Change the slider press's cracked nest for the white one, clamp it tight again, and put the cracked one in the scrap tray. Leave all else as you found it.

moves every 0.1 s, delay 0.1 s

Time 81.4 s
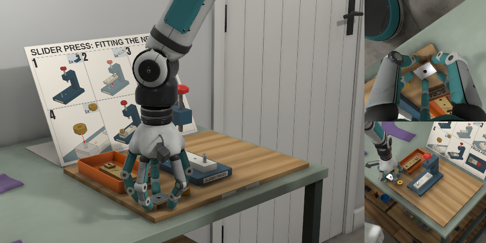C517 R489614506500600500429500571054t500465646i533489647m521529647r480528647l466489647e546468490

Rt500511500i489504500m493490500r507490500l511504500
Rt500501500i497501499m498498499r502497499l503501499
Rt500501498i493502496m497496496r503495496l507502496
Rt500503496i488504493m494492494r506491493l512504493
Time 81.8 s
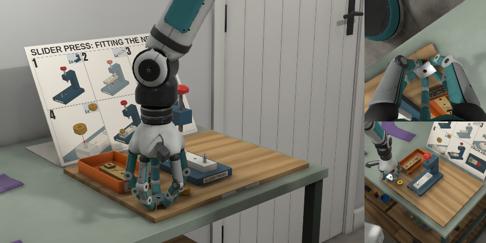C517 R489613506500600500429500571037t500474647i528491648m516522647r484522647l471491648e546467490

R501500500t500507496i485505492m493490494r508489493l515505493
hold
R501497500r505492495
R501491501m496492496l514505493
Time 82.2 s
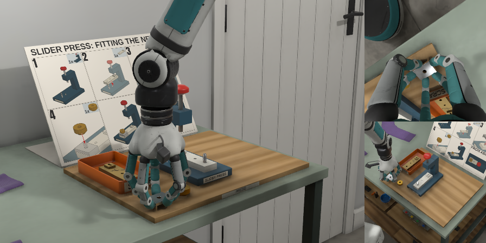C517 R489614506500600500429500571031t500476644i527491646m513520644r487519644l472491646e546468490

R501484501r504492496
R501481501
R502483500r503492496
R502490500
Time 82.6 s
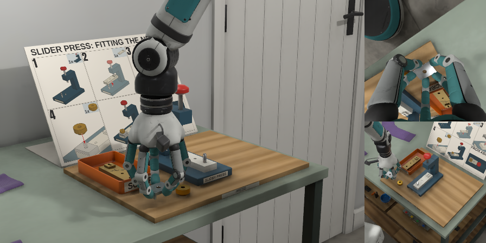C517 R489608506500600500429499571031t500476644i527491646m513520644r487519644l472491646e548464489

R501495500m497492496
hold
hold
R505497505
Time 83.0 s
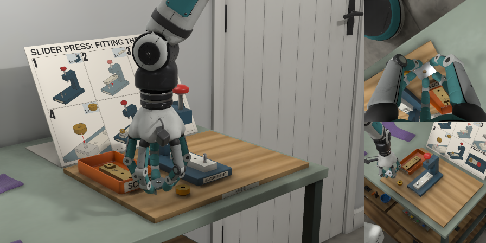C517 R489606506500600500429500571031t500476644i527491646m513520644r487519644l472491646e550462489

R511494509r503491496
R518490515
R524487521r502491496
R528487527500501500500i485504493
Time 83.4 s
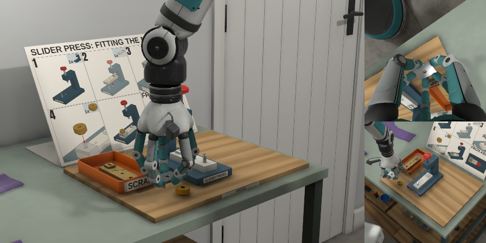C517 R494603510500600500429500571031t500476644i527491646m513520644r487519644l472491646e552460490

R531489532500502499500
R531493536500503499500
R530496538500504500500
R527498537500504500500r502492497
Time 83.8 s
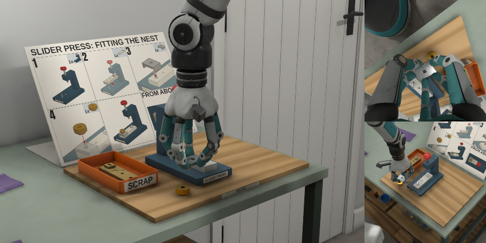C517 R507600524500600500431500573031t500475644i527491646m513519644r486519644l472490646e559454497

R523499534500503499500
R512501528500502499500m498492497
R501501523501502500500
R495502516m498492496
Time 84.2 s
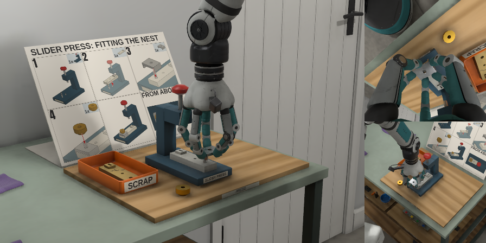C517 R514600537500600499435501576031t500476644i527491646m513519644r486519644l472490646e564454505

R494503511r502491496
R496502505
hold
hold
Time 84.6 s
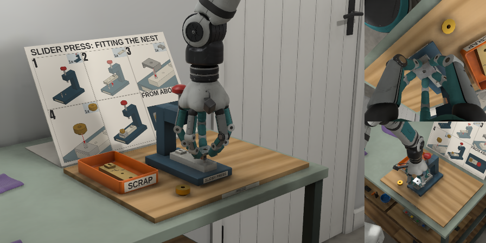C517 R512601541501600500435500576031t500475644i527491646m513519644r486519644l472490646e563457507

hold
R501501500m498492497
R501503500499500501500
R501504500
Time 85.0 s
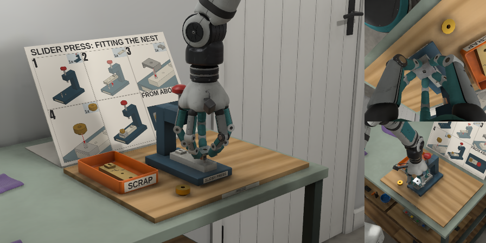C517 R512602541500600500435500576031t500475644i527491646m513519644r486519644l472490646e562457507

R502503501
R501501501
R500500500
R500500499
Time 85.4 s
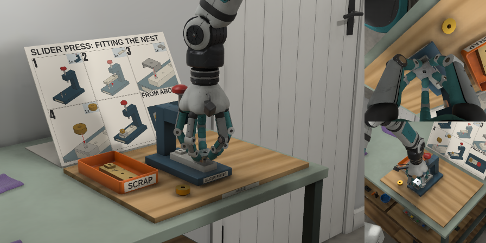C517 R512603541500600499435500576031t500475644i527491646m514519644r486519644l472490646e562458508

R500500498
R502499498
R503500499
R502503500
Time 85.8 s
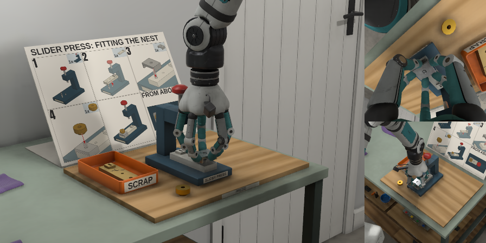C517 R512603541499600500435500576032t500476644i527491646m514519644r486519644l472491646e562458508

R501506500r501491497l515504494
R501505500
Rl515504493
Rl515505493
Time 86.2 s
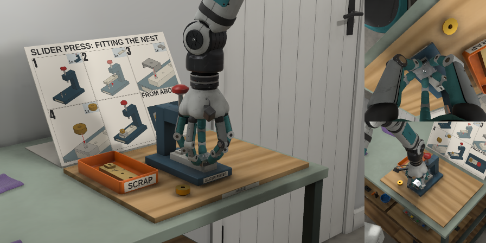C517 R512605541500600499435500576032t500475644i527491646m514519644r486519645l472490646e561459509

hold
Rt500504498i489503495m499494497r501493497l511504495
Rt500501499i496501498m500498499r500498499l504501498
Rt500499500i501500500m500501500r500501500l499500500
hold
Rt500499500m501500500r499500500l499500500
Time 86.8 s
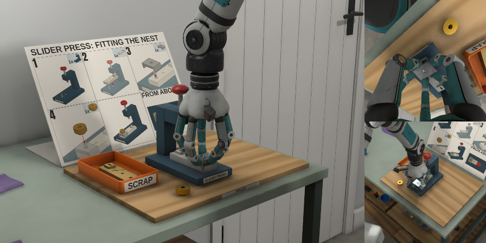C517 R512605541500600499435500576034t500475644i529491646m514521644r486520645l471490646e561459509

Rt500499500i501500500m501500500r499500500
Rt500497500i502499500m502502500r497502500l497499500
Ri503499500m503502500
Ri502499500m502502500
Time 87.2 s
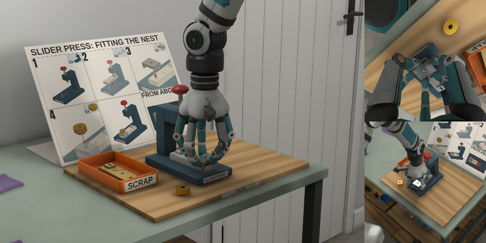C517 R512606541500600499435500576037t500473644i530490646m515522645r484521645l469489646e561459509

Rt500497501m503503501r497504501l499500500
Rt500496501m502503501
Rt500496501m503503501r498504501
Rt500497501m502503501r498503501
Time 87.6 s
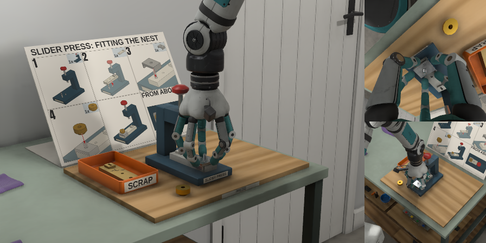C517 R512606541500600499435500576046t500469645i532490646m518525645r481525646l468489646e561459509

Rt500498501i501500500l500500501
hold
R501498500
R501492500
R501486499t500501500i499500500m500500501r501499500l502501499
R503482492t500500501m500499500
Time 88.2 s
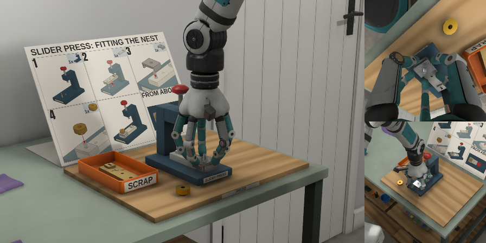C517 R512604541500600499435500576051t500466646i532489646m519527646r480527646l468489647e562458508

R505484484500499500500t500504499i494502498m497496498r504495498l507503498
R504490482500493500500t500501500i499500500m499499500r500499500l501500500
R502496485500486500500t500502500i499501500m499499500r501499500l501500500
R500499488500479500500t500505498i495502498m497495498r503495498l505502498
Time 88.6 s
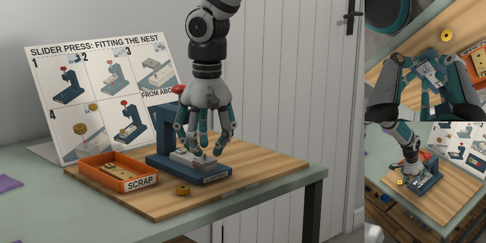C517 R513598536499600500432500574045t500469646i529490646m518525645r482524645l472491646e564453504

R499499490500475500500t500499500i501500500m501501500r500501500l499500500
R497499492500468500500t500503499i495501499m497496499r503496499l505502499
R496500492500460500500t500498502i502499502m501502502r498503502l497499502
R495501491500455500500t500502500i498501500m498498500r501498500l502501500
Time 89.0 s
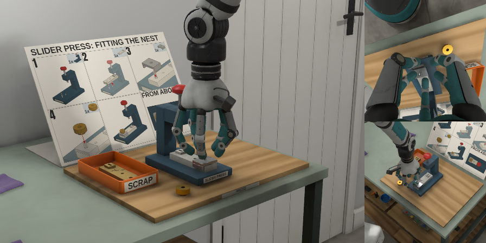C517 R512598531500600500410500544043t500470646i528491645m517524645r483523645l473491645e563452502

R494501490500453500500t500498501i503499501m501502501r498503501l497499501
R493501490500453500500
R493502490500452500500i502499501
R493503490500452500500
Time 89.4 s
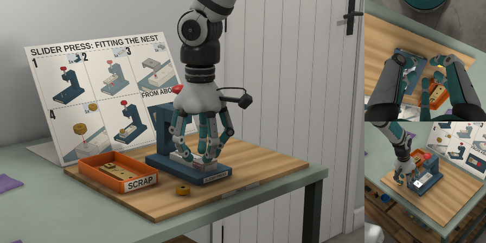C517 R509599527500600500403500477043t500470646i529491646m517524646r482524646l472491646e562453500

R492503489500452501500
R491503488500452501500
R491503489500453500500
R492503490500457500500
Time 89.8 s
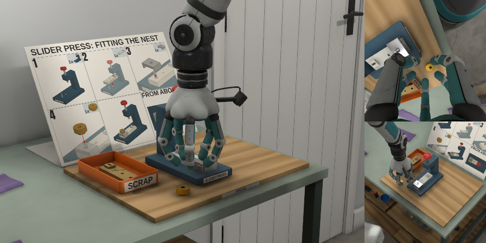C517 R505601522500600500441500419045t500469647i530490647m518525646r482525646l471491646e559455498

R494504490500462500500
R495506492500469501500
R496508495500477501500
R498511497500486500500
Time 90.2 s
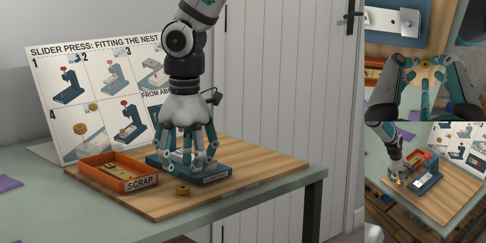C517 R502603518500600500494500400045t500469647i530490647m518525646r482525646l471491646e556457496

R500512499500493500500
R501507500
hold
R501499500500500500500
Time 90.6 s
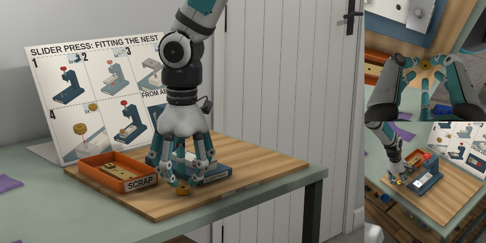C517 R501608517500600500508500400045t500469647i530490647m518525646r482525646l471491646e554460496

hold
R501501500
R502506501
R501512501
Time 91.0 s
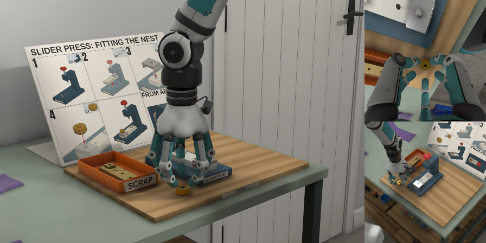C517 R501608517500600500508500400045t500469647i530490647m518525646r482525646l471491646e554460496

R501514500
R501513500
R501507500
hold
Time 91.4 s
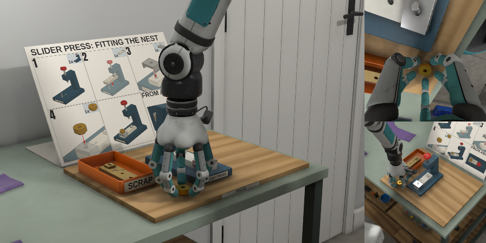C517 R501613517500600500508500400045t500469647i530490647m518525646r482525646l471491646e551464497

hold
Rt500502500i498501500m500499500r501499500l501500500
Rt500505500i495502500m498496500r503496500l504501500
Rt500508500i491503500m496493500r505494500l507502500
Rt500510500m494491500r506492500l510503500
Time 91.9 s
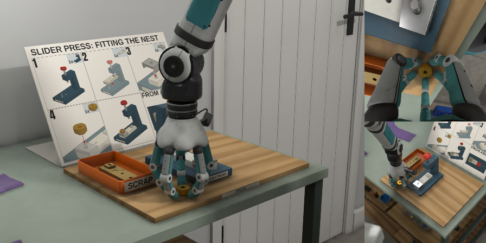C517 R501614517500600500508500400041t500472647i527491647m517523646r483523646l473491646e551465497

Rt500505500m497496500r503496500l504502500
Rt500505500i495502500m497496500r503496500l504502500
Rt500503498i496501498m498497498r502497498l503501498
Rt500507497i491503495m494493496r505493496l508502496
Rt500510494i486504492m491489492r508489492l512504493
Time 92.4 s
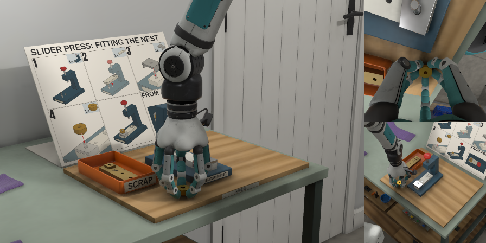C517 R501614517500600500508500400027t500479647i520493647m513517647r487518647l480494646e551465497

Rt500511494i486505492m491488492r509488492l513504493
hold
R501492500m493488493l512504494
R501484501r508488493
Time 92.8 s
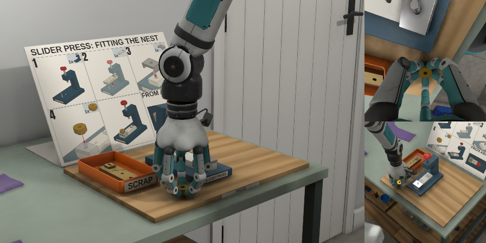C517 R501614517500600500508500400024t500480646i518494646m511516645r488517645l482494645e551465497

R501481501
R502483500
R501489500
hold
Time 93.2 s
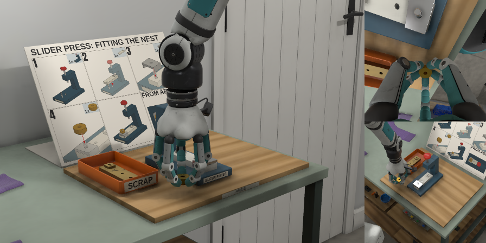C517 R501608517500600500508500400024t500480646i518494646m512516645r488517645l482494645e554460496

hold
hold
R506495504
R511490509
